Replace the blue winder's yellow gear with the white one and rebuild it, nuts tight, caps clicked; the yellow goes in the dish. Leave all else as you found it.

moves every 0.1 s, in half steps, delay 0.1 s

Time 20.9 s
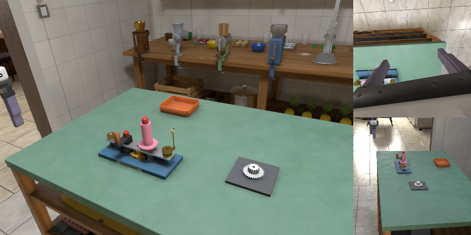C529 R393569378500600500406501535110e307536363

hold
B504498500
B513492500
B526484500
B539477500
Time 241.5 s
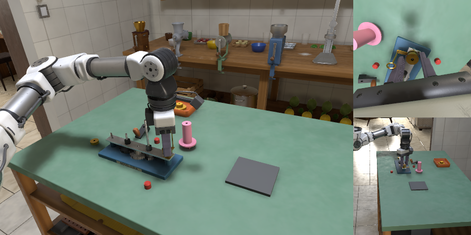C529 R489601384500600500508500400035e407555421

R500500500500430500500
R500500500500396500500
R500500500499384498500
R500500500501384497500
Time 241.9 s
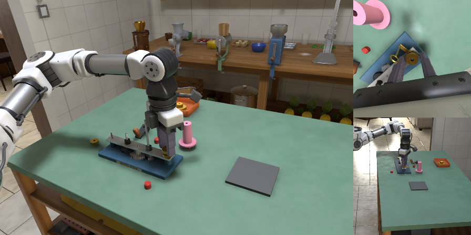C529 R489601384500600500567500425035e405549420

R500500500502384499500
R500500500500384500500
R500500500500382500500e497490497
R500498500500382500500e500500500
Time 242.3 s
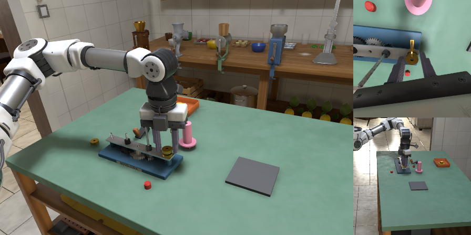C529 R489601384500600500600500501035e404542418

R500500500499384498500
R500500500502410499500
R500500500500454500500
hold
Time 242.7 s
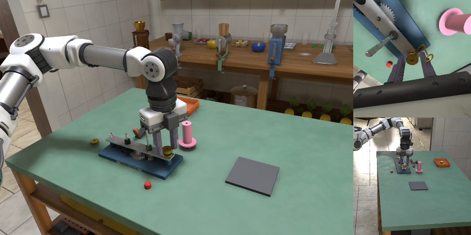C529 R489601384500600500581500559035e404538416

hold
hold
R499500498500500500465
hold
R500500500
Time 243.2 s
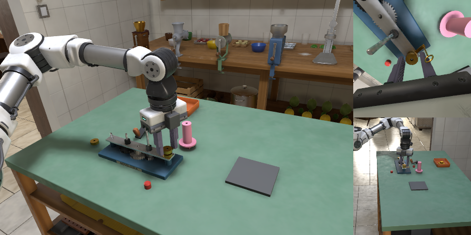C529 R489601384500600500580500560035e404539417

hold
hold
hold
R501500502500526500500
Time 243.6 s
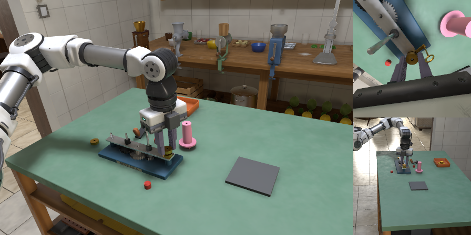C529 R489601384500600500580500560026e404539417

R501500502500572500500
R501500502500604500500
R500500500500614500500e507544514
R500500500500616500500
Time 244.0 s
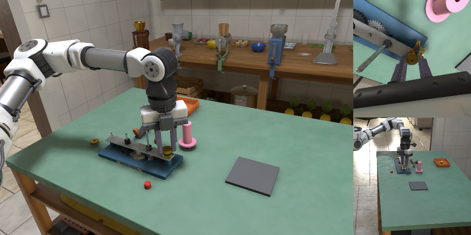C529 R489601384500600500600500499025e404545419

R500500500500616500500
R500500500500616500500
R500500500501618502500e510540509
R500500500501618502500
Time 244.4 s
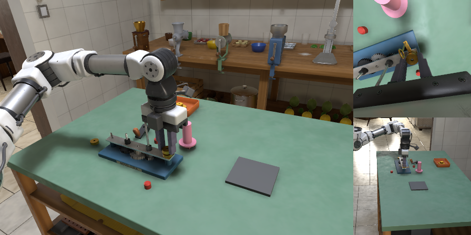C529 R489601384500600500565500424025e406553421

R498500501501616502500e506522504
R498500501501590502500e497490499
R498500501501546502500
hold
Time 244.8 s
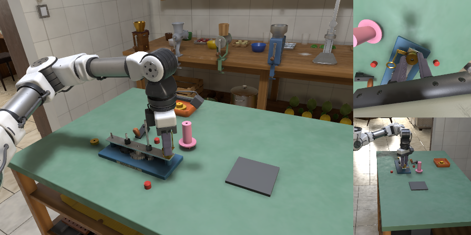C529 R489601384501600500509500400025e406555421

hold
R498500501501500502510
hold
hold
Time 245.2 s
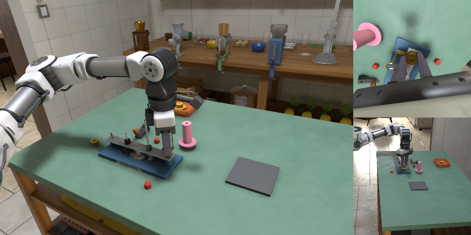C529 R489601384500600500508500400032e406555421

hold
R500500500500492500500
R500500500500452500500
R500500500500410500500
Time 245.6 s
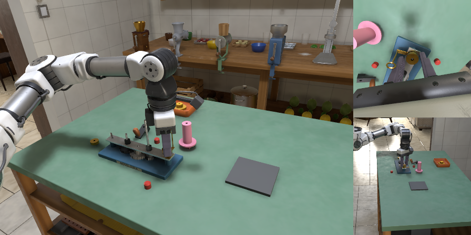C529 R489601384500600500521500402035e406553421

R502500499499388498500
R500500500499384498500
R500500500500384500500
R500498500502384499500
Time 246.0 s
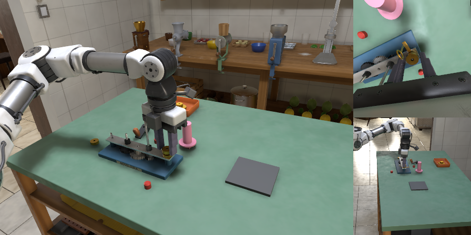C529 R489601384500600500586500450035e404545419

R500500500502382499500e499488496
R500500500500382500500
R501502502499384498500e501506502
R501498502500392500500e501504502
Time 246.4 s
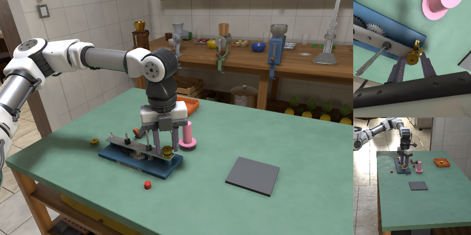C529 R489601385500600500595500532035e404542418

R499500498500430500500
hold
R500500500500496500500
hold
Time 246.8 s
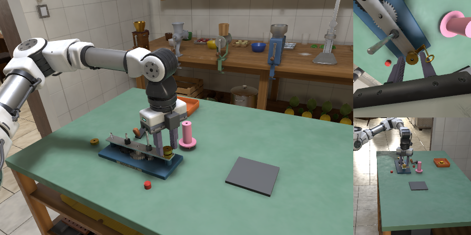C529 R489601384500600500580500560035e404542418

R500500500500500500465
hold
hold
hold
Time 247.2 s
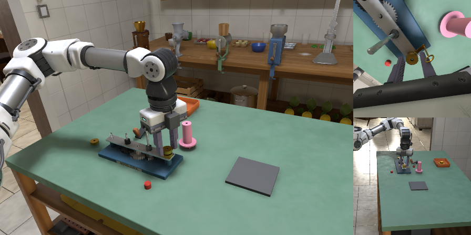C529 R489601384500600500580500560030e404542418

hold
hold
R500500500500508500500
R500500500500548500500
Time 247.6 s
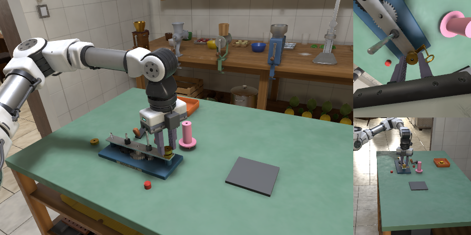C529 R489601384500600500581500558026e404542418

R500500500500590500500e504536511
R500500500500612500500
R500500500498616501500
R500500500499616503500
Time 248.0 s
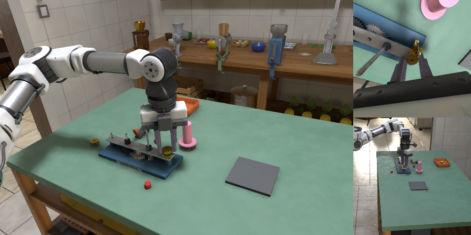C529 R489601384500600500599500489026e405550420

R500500500501616502500e510540509
R500500500500618500500
R500500500500618500500e503510501
R498500501501616502500e499492498
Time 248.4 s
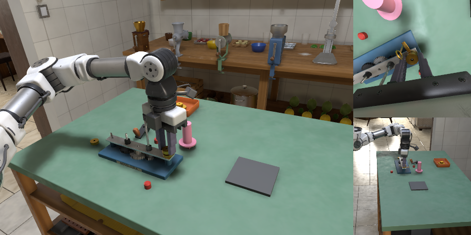C529 R489601384500600500557500418026e407556421

R498500501501608502500
R499500503501570502500
R499500503500528500500
hold
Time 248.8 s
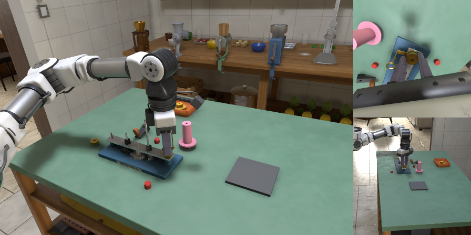C529 R489601384500600500507500400026e407557422

hold
R498500501500498500510
R498500501500498500509
hold
hold
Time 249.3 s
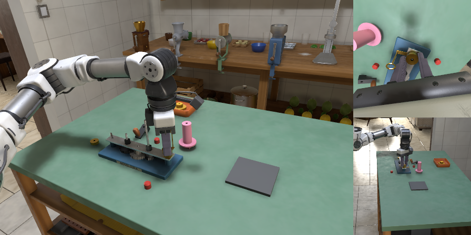C529 R489601384500600500508500400036e406557422

R502500499500492500500
R502500499500452500500
R500500500500410500500
R500500500500388500500
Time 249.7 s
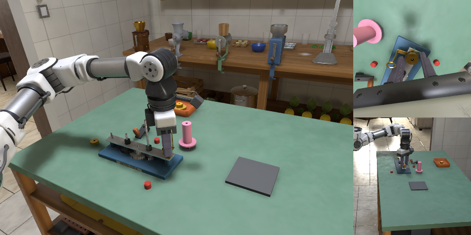C529 R489601384500600500530500405035e406554421

R500500500500384500500
R500500500500384500500e495466491
R500500500500384500500
R500500500502382499500
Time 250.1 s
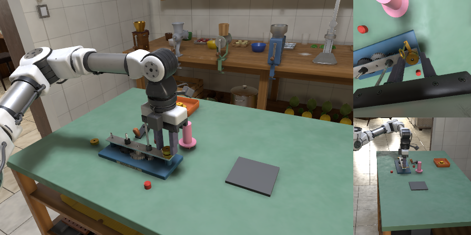C529 R489601384500600500591500459035e405546419

R500500500502382499500e496482495
R500498500499384498500e498502501
R500500500499392498500
R500500500500430500500
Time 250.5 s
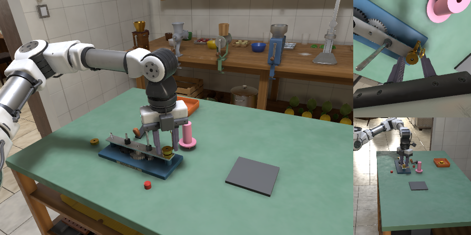C529 R489601384500600500591500542035e404542418

R500500500
R500500500500496500500
hold
R500500500
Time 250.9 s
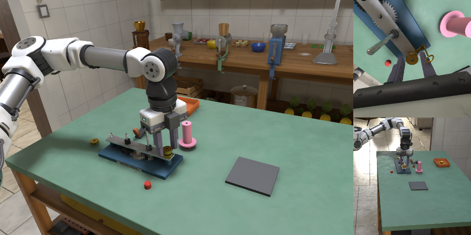C529 R489601384500600500580500560035e404541417

R500500500500500500465
hold
hold
hold
hold
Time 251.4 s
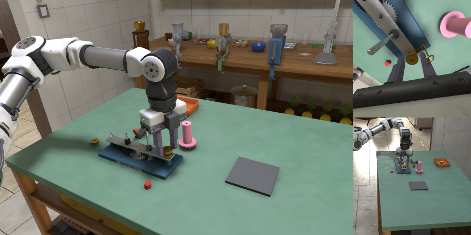C529 R489601384500600500580500560033e404541417

hold
R500500500500508500500
R500500500500548500500
R500500500500590500500e506538513
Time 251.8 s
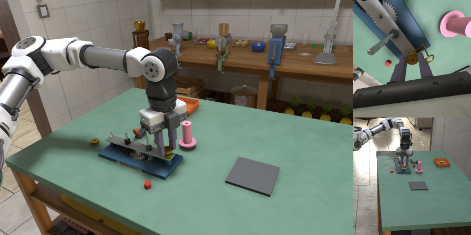C529 R489601384500600500583500555027e404542418

R500500500501612502500
R500500500501616502500
R500500500499616503500
R500500500499618503500e510540509
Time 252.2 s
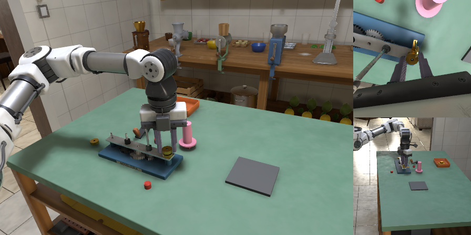C529 R489601384500600500598500478027e405550420

R500500500499618503500
R500500500501616502500
R501500502500616500500e500502500
R499500503500610500500
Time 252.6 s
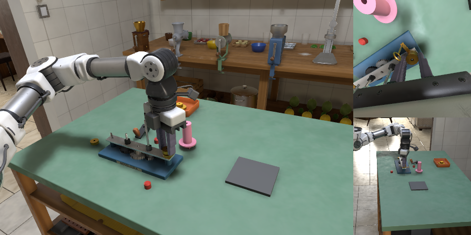C529 R489601384500600500548500412027e407556421

R499500503500570500500
hold
hold
hold
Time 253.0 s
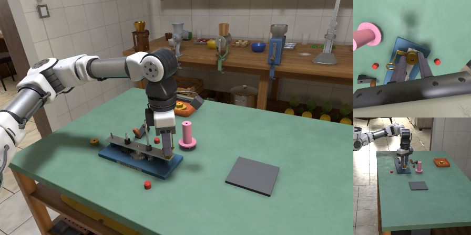C529 R489601384500600500508500400027e407557422

R499500503500500500510
R499500503500500500508
hold
hold
hold
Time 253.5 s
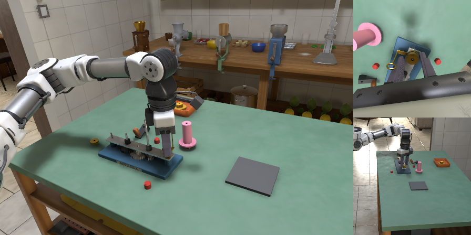C529 R489601385500600500507500400037e406557422

hold
R502500499500474500500
R500500500500428500500
R500500500500396500500
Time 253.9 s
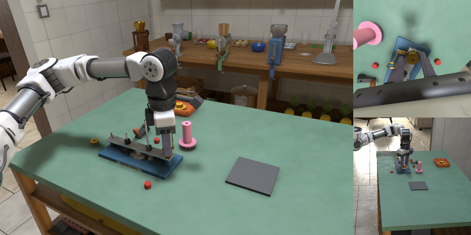C529 R489601385500600500521500402035e406554421

R499500498500386500500
R500500500500384500500
R500500500500382500500
R500500500502382499500
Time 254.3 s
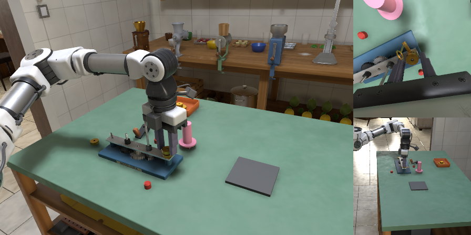C529 R489601385500600500587500450035e405546419

R500500500502384499500e497474492
R500500500500384500500e500498500
R500500500499384498500
R500500500500408500500e497480492
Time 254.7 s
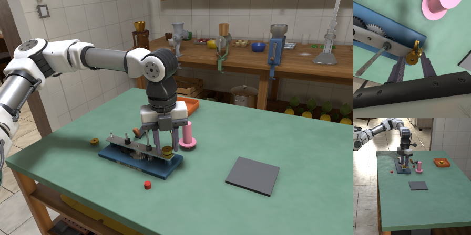C529 R489601384500600500595500532035e404542418

R500498500500454500500
hold
R500500500
hold
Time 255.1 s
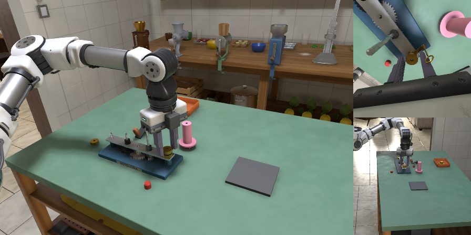C529 R489601385500600500580500560035e404540417

R500500500500500500465
hold
hold
hold
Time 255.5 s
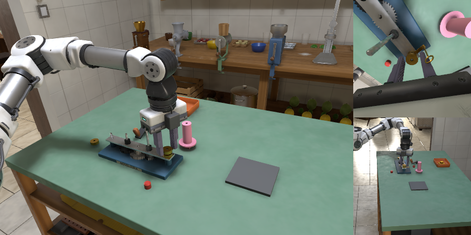C529 R489601384500600500580500560027e404540417

hold
hold
R500500500500526500500
R500500500500570500500
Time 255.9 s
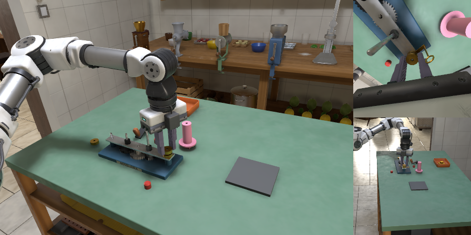C529 R489601384500600500584500554026e404541417

R500500500500604500500
R500500500500614500500e507544514
R500500500500616500500
R500500500500616500500
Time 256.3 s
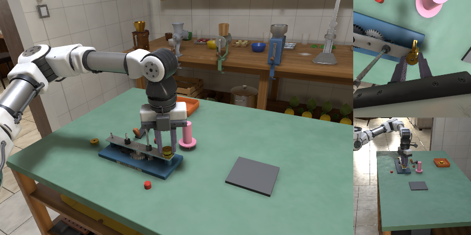C529 R489601384500600500598500478025e405549420

R500500500501618502500
R500500500501618502500e509536508
R498500501501616502500
R498500501501616502500e503506501
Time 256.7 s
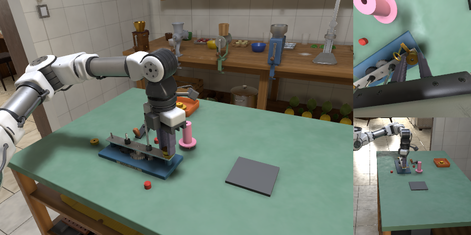C529 R489601384501600500548500412025e407556422

R498500501501592502500e497490499
R498500501501546502500
hold
hold
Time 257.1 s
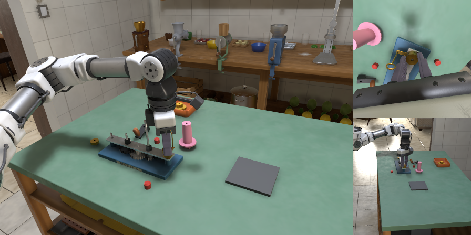C529 R489601384500600500509500400025e406555421

R499500503501502502510
hold
hold
hold
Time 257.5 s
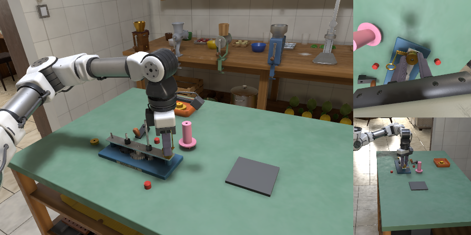C529 R489601384500600500508500400035e407555421

hold
hold
R499500498500492500500
R500500500499456498500
R500500500499416498500
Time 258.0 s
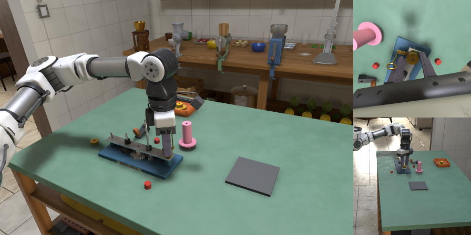C529 R489601384500600500513500401035e406554421

R500500500500396500500
R500500500500400500500
R500500500500436500500
hold
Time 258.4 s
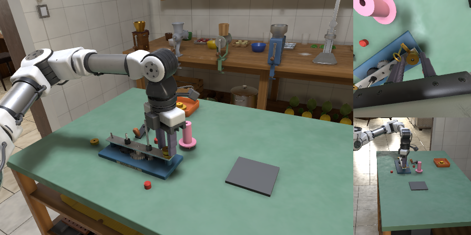C529 R489601385500600500573500432035e405548420

hold
hold
R500500500500500500465
hold
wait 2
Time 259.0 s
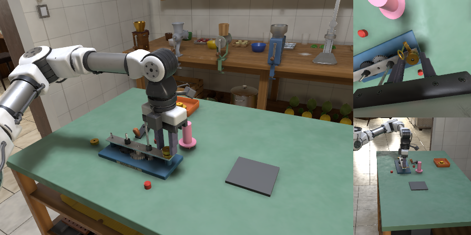C529 R489601385500600500576500435035e405548420

hold
hold
hold
hold
R500500500500524500500
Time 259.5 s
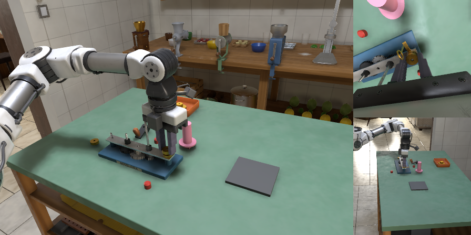C529 R489601384500600500576500435025e405548420

R500500500500566500500
R499500498500596500500
R499500498500608500500
R499500498501588502500
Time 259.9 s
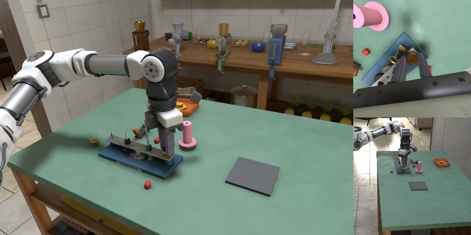C529 R489601384500600500529500404026e406553421

R500500500500548500500
hold
R500500500500504500500
hold
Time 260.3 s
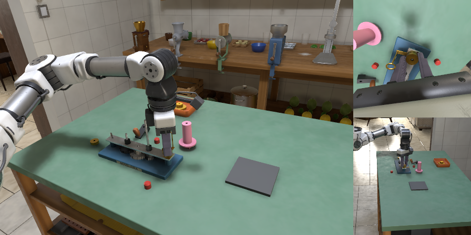C529 R489601384500600500509500400027e406554421

R500500500500502500515
hold
hold
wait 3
R499486498
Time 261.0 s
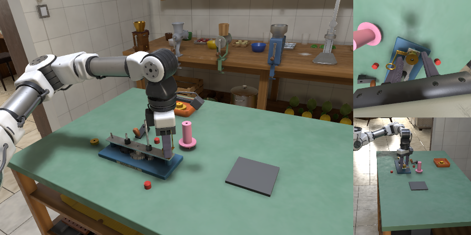C529 R489601384500600500508500400042e406554421

R499460498e505488496
R500432500
R499410503500498500500
R482406510500490500500
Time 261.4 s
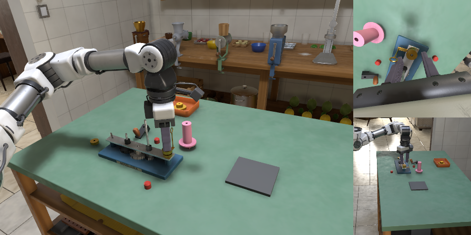C529 R489591384500600500508500400042e407549420

R455422524500476500500
R431450539500460500500
R415476548500450500500
R410500552501448502500
